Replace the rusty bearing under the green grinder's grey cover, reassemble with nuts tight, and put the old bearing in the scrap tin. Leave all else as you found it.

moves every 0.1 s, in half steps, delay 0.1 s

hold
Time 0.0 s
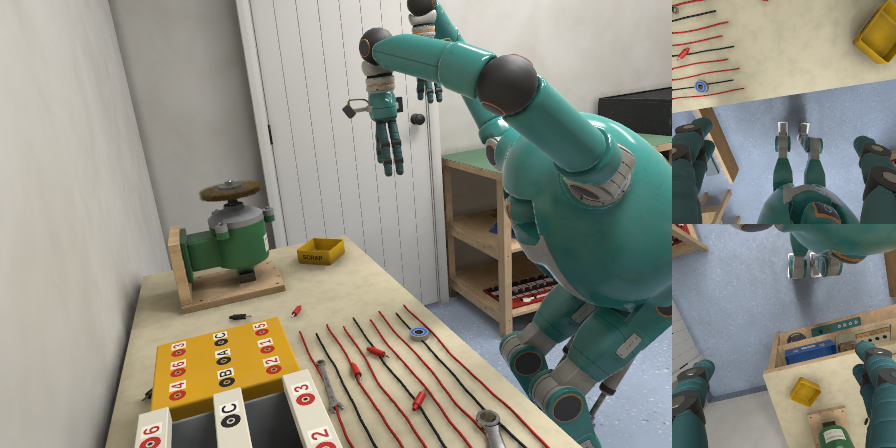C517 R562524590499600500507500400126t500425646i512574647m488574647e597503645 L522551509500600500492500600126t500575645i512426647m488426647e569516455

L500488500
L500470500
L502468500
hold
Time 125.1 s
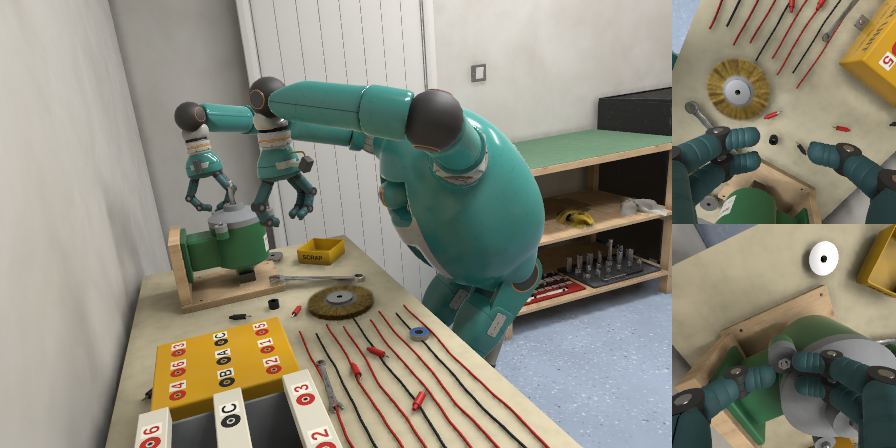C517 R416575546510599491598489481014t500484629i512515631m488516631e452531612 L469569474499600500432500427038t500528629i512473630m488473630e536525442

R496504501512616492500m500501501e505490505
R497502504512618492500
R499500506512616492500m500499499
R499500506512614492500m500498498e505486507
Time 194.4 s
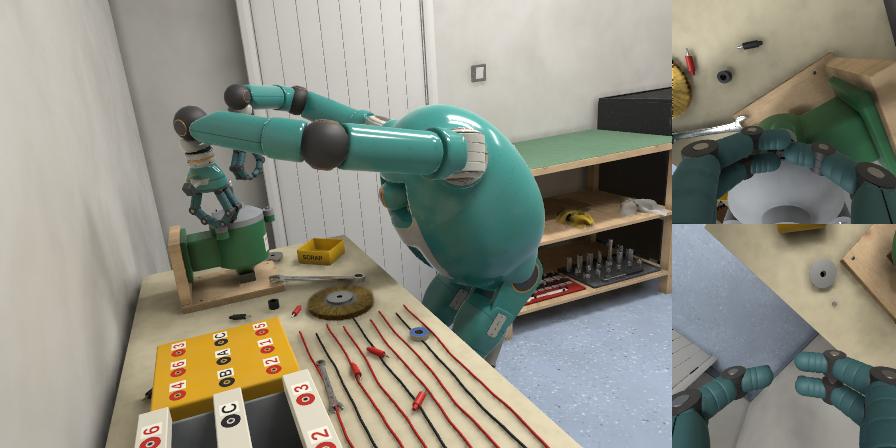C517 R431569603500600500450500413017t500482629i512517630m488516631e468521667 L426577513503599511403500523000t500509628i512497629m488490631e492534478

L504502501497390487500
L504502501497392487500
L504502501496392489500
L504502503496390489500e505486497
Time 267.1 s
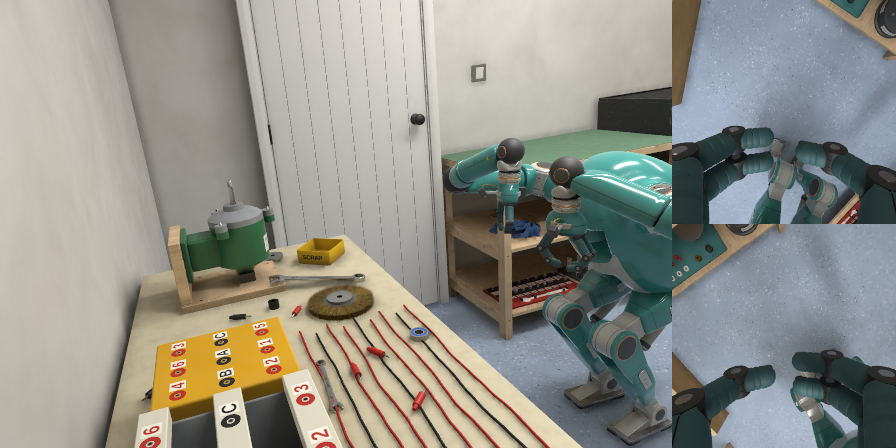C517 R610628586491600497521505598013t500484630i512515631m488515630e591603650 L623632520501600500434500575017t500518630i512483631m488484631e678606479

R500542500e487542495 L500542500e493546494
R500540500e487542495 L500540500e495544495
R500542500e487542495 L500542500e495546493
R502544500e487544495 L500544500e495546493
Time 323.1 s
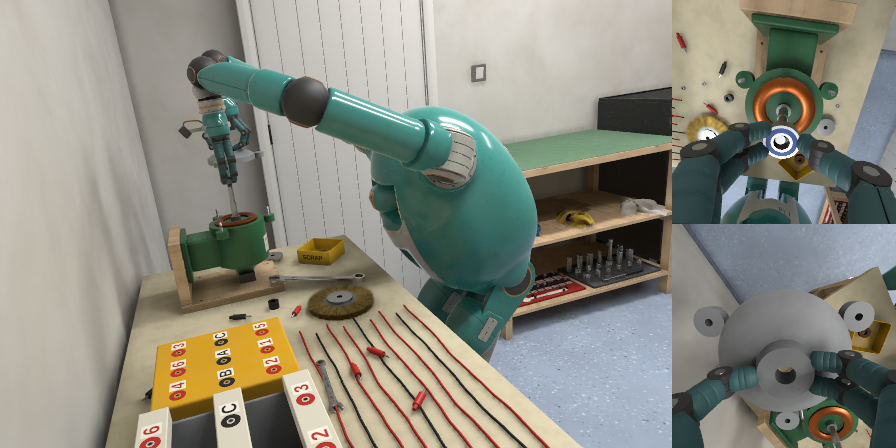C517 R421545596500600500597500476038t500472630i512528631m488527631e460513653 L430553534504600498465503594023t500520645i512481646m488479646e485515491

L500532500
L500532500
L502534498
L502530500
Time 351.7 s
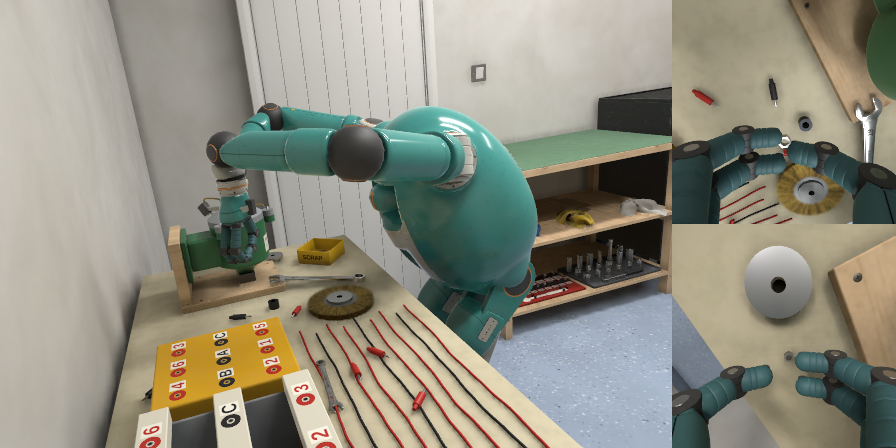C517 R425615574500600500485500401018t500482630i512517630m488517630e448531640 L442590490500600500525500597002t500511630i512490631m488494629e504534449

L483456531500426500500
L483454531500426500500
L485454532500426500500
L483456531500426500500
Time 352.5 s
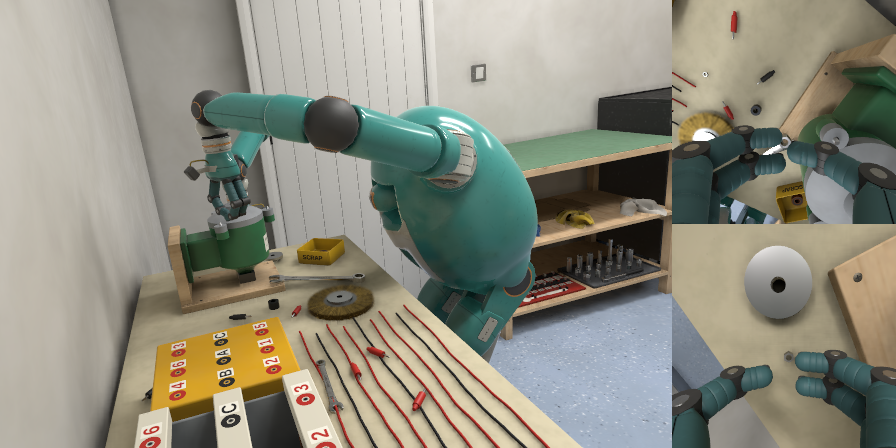C517 R425615574500600500485500401018t500482630i512517630m488517630e448531640 L435570504500600500424500564002t500511630i512490631m488494629e496523462

L476478548500426500500
L476482548500426500500
L474488548500430502500
L479514541500452500500
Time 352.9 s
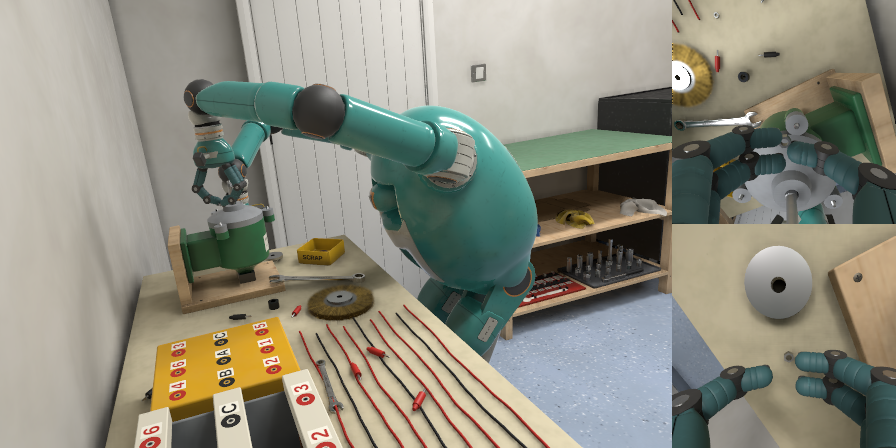C517 R425615574500600500485500401018t500482630i512517630m488517630e448531640 L429564516500600500400500507002t500511630i512490631m488494629e489517476

L483538531500476500500
L490532516500490500500
L497512505
hold
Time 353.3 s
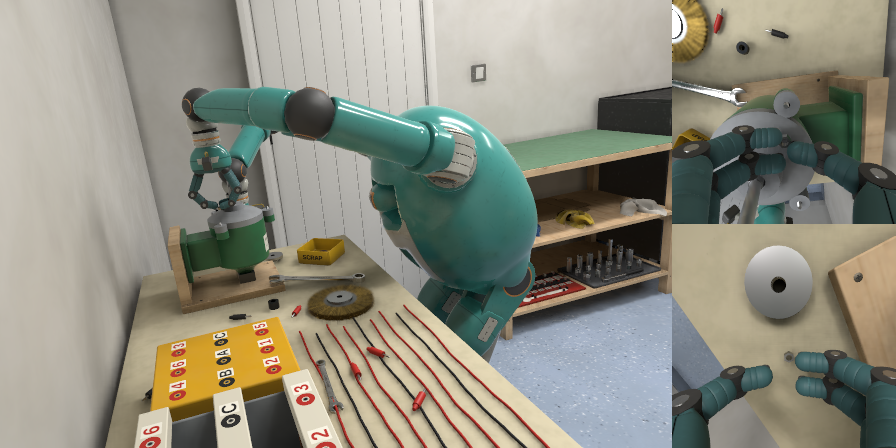C517 R425615574500600500485500401018t500482630i512517630m488517630e448531640 L425570521500600499401500489002t500511630i512490631m488494629e487520479

hold
L503500478500500498500
L502504460499500496500
L503520466499500496500
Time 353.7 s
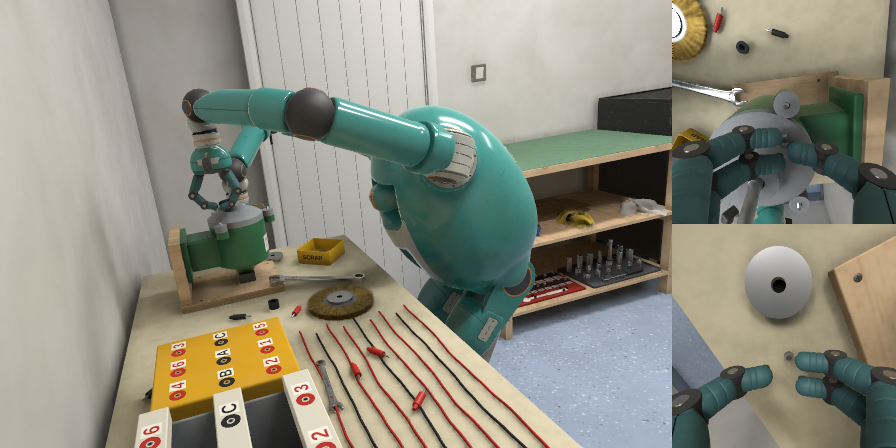C517 R425615574500600500485500401018t500482630i512517630m488517630e448531640 L426570520500600499401500490002t500511630i512490631m488494629e487520478

L501534486499500496500t500497499i500506497
L500526498
hold
L500500500
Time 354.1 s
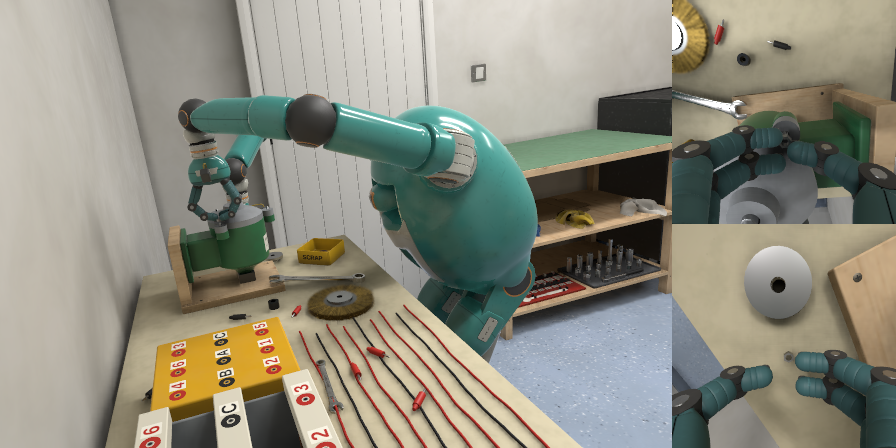C517 R425615574500600500485500401018t500482630i512517630m488517630e448531640 L426575515503600499401503490002t500512630i512491631m488494629e487522476

hold
hold
L500502500
hold
L500502500
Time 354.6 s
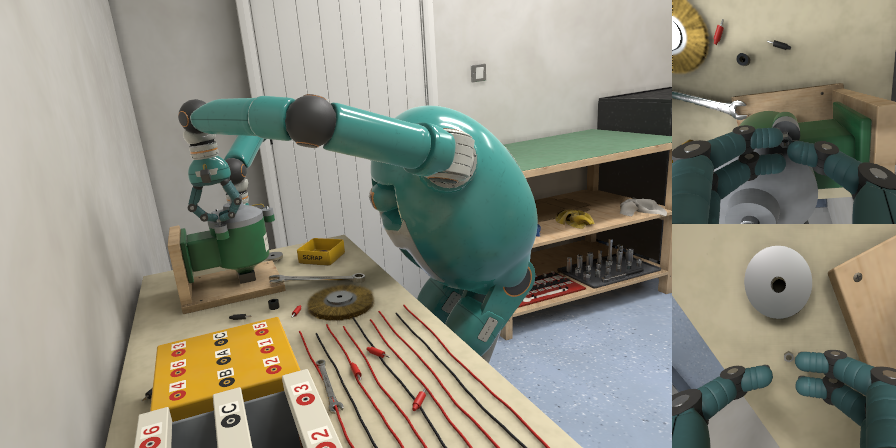C517 R425615574500600500485500401018t500482630i512517630m488517630e448531640 L426575515503600499401503490002t500512630i512491631m488494629e487523476

L500502500
L500504500
hold
L500504500
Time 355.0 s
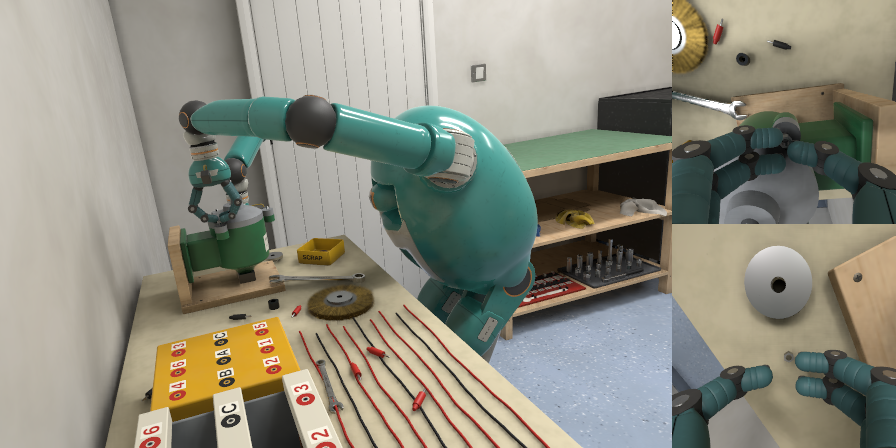C517 R425615574500600500485500401018t500482630i512517630m488517630e448531640 L426576515503600499401503490002t500512630i512491631m488494629e487523476

hold
L498502500
hold
hold
L502502498500546500500t500495497i500507496m500502499
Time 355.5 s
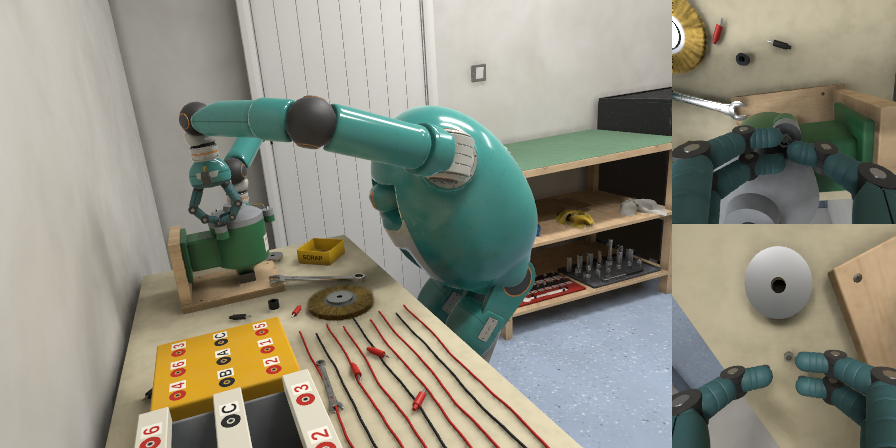C517 R425615574500600500485500401018t500482630i512517630m488517630e448531640 L426576515503600499401503490002t500511630i512490632m488494629e487523476

L504502499500592500500
L505502497502610500500t500494496i500508495m500503499
L505500497506610499500e505508487
L505500495508612500500
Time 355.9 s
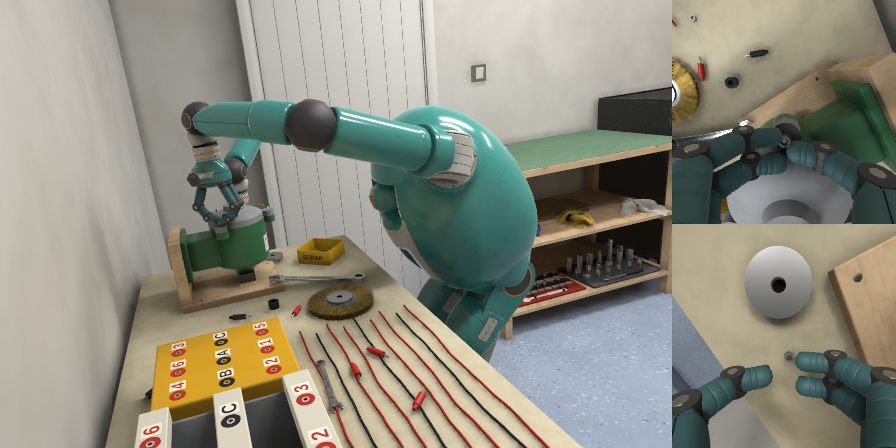C517 R425615574500600500485500401018t500482630i512517630m488517630e448531640 L427576515502600498409503542001t500511630i512490631m488496629e487525474

L503500495508612502500
L503500495509610504500
L502500492509610506500
L499500494507610507500
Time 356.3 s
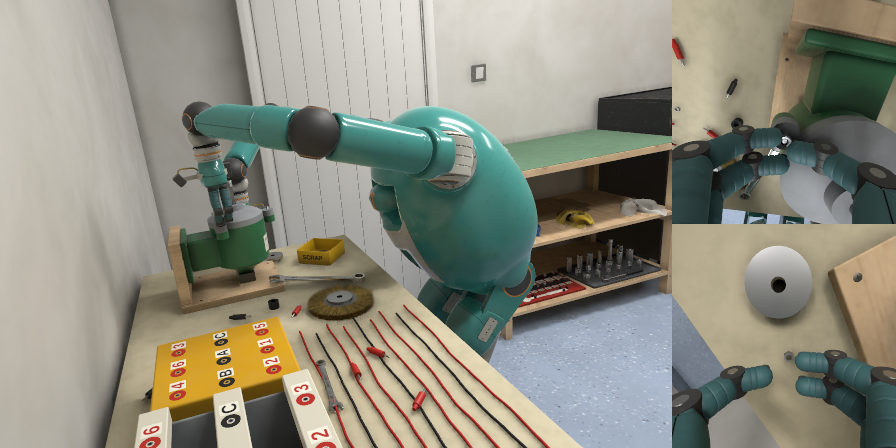C517 R425615574500600500485500401018t500482630i512517630m488517630e448531640 L428576514501600503480497598000t500511630i512490631m488497628e488529469

L499500494504612509500e505510487
L497500493504612509500
L497500493502610511500
L497500495502610511500
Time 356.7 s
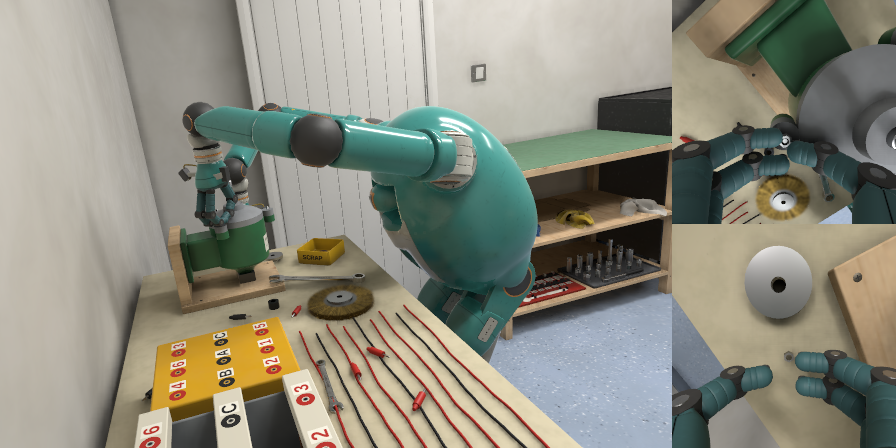C517 R425615574500600500485500401018t500482630i512517630m488517630e448531640 L427576513499600507559495580000t500511630i512490631m488497628e489532467

L495500495502612509500
L495500497502610509500e500508498
L495500497502610511500
L494500499502610511500
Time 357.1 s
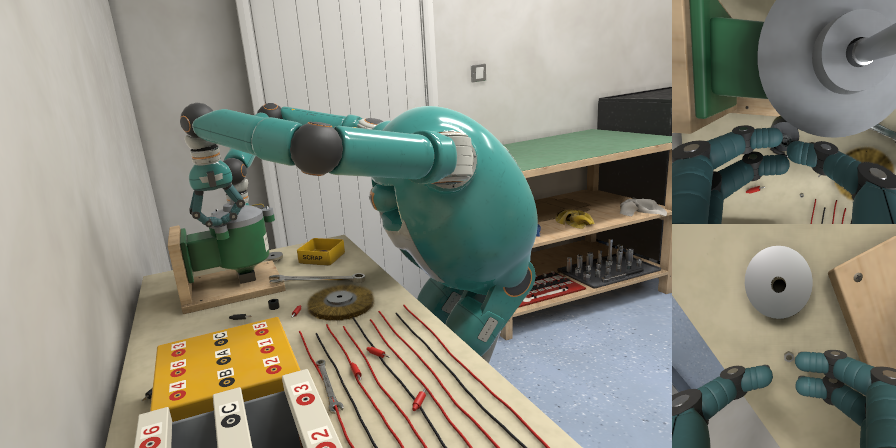C517 R425615574500600500485500401018t500482630i512517630m488517630e448531640 L427577513499600509598499521000t500511630i512490631m488497628e489534466

L494500499502604509500t500495497i500506497
L496500499501566504500t500499499i500502499
Lt500501500i500499500m500499500
Lt500503500i500498500m500498500
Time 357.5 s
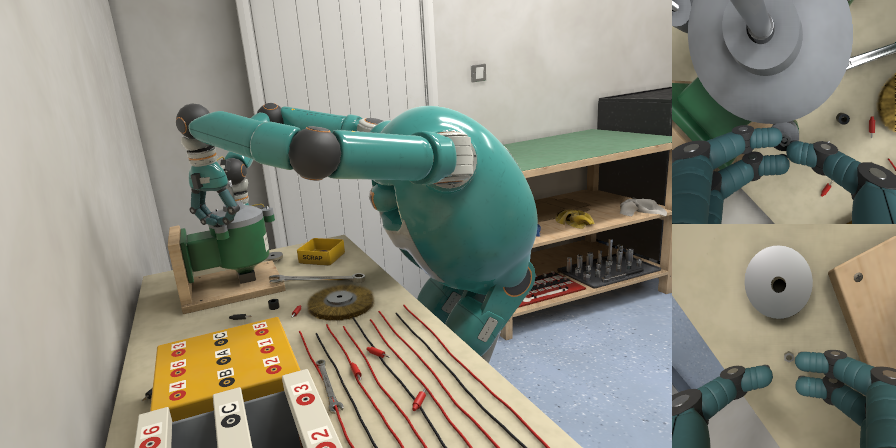C517 R425615574500600500485500401018t500482630i512517630m488517630e448531640 L426576513500599512588505453000t500511630i512490632m488497628e487536467

L500502500500500500500t500504500i500496500m500496500
Lt500505500i500495500m500495500
Lt500503500i500496499m500491501
Li500498499m500492502
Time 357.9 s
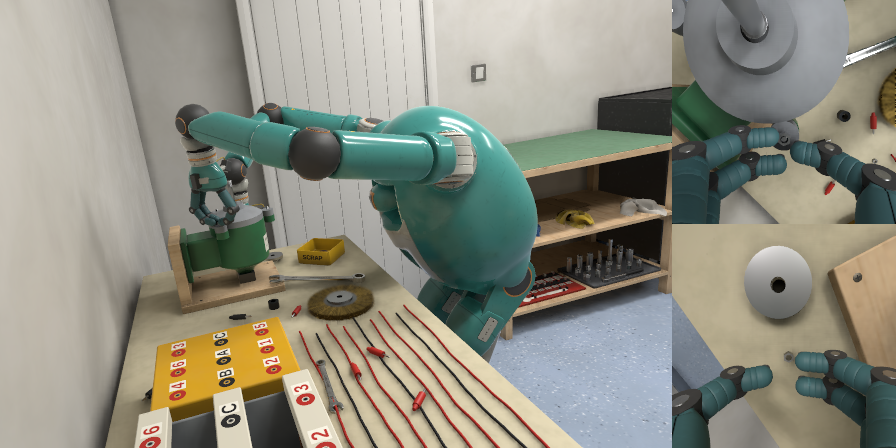C517 R425615574500600500485500401018t500482630i512517630m488517630e448531640 L426577513500599511588505453008t500515630i512486632m488494628e487536467

hold
hold
Lm500498501
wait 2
L502498498495452493500t500499500
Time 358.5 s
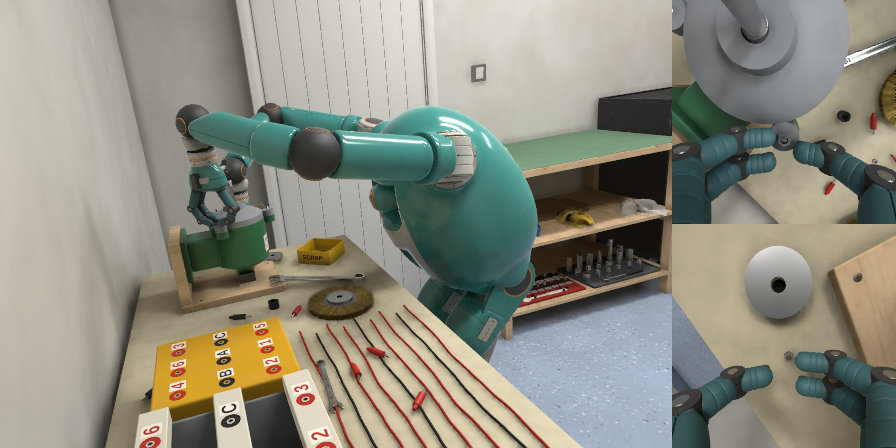C517 R425615574500600500485500401018t500482630i512517630m488517630e448531640 L426577513500599512588505453013t500516630i512485631m488486630e487536467

L506496499493406486500i500501500
L506496501495388485500
L506498501497386487500e504484503
L505498503496386489500
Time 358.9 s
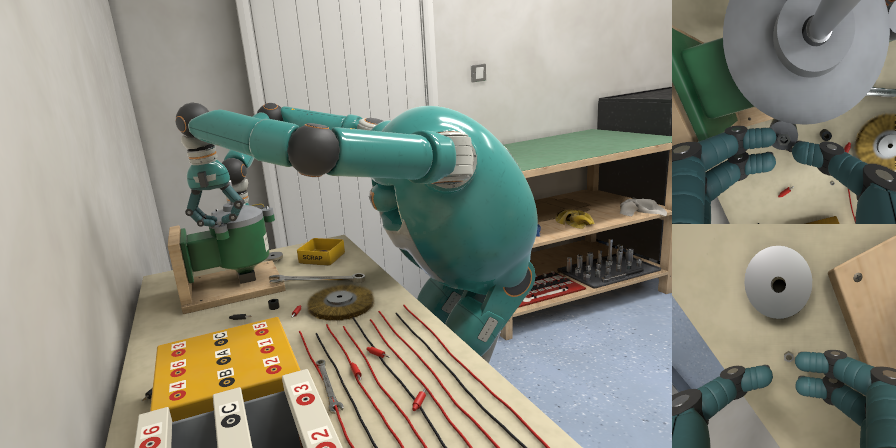C517 R425615574500600500485500401018t500482630i512517630m488517630e448531640 L427576513503600509600497506012t500515630i512485631m488486630e487534469

L505498503498386491500
L505500505498384489500
L503500505498384489500
L501500506498386489500e504484503
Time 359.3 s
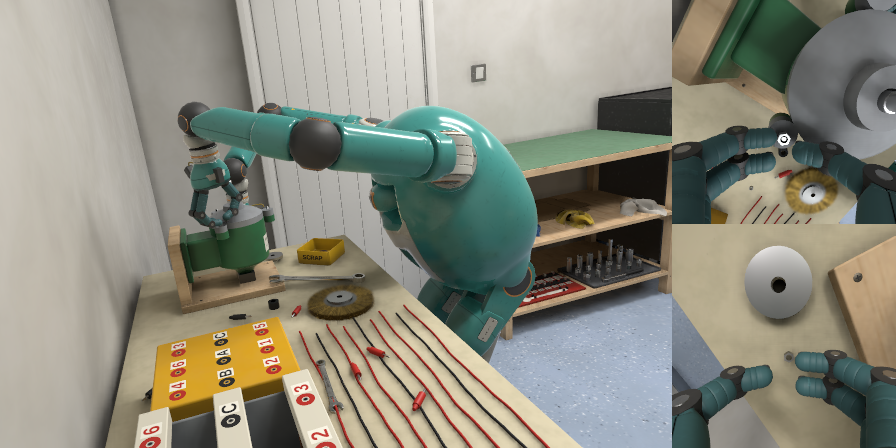C517 R425615574500600500485500401018t500482630i512517630m488517630e448531640 L428576513503600509551491586012t500515630i512486631m488486630e488531468

L501500506498386489500
L499500506498384489500
L497500504498384489500
L495500503496386489500
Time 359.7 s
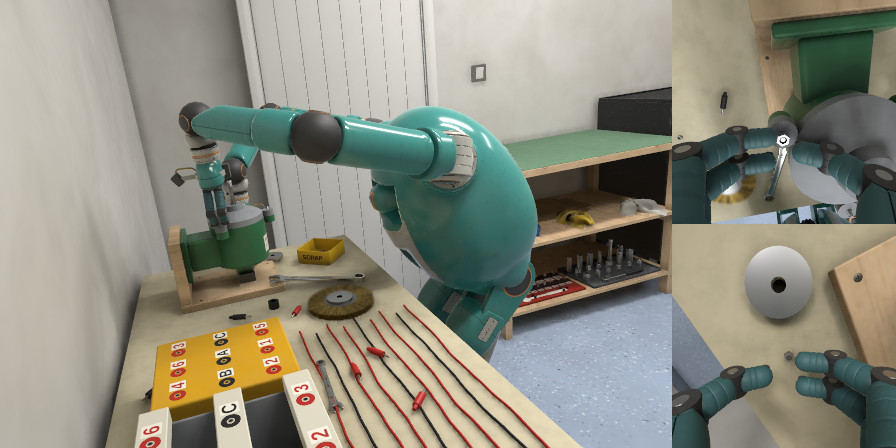C517 R425615574500600500485500401018t500482630i512517630m488517630e448531640 L428576515502599510467492594012t500515630i512486631m488486630e489528469

L497500505496386489500e502482509
L495500505498386489500
L493500503498384489500
L494502499499386487500
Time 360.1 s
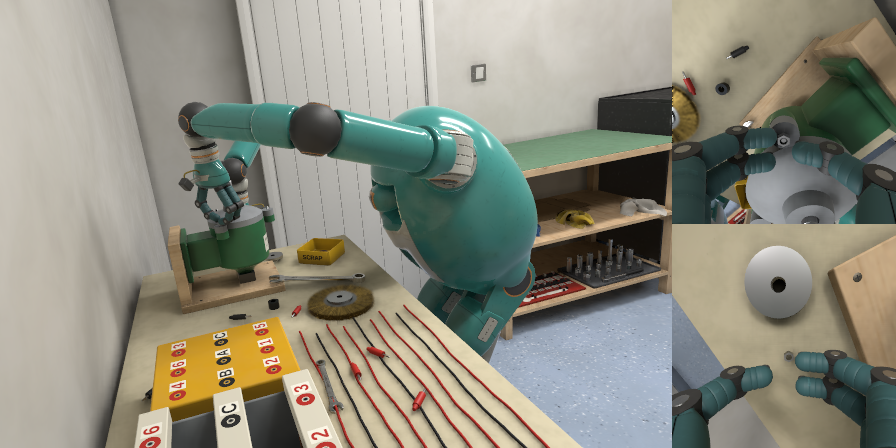C517 R425615574500600500485500401018t500482630i512517630m488517630e448531640 L426576516502600510407498537012t500515630i512486631m488486630e489525471

L496500499499386487500e502482509
L496500499496386489500
L496500499496384489500
L495502497498386489500
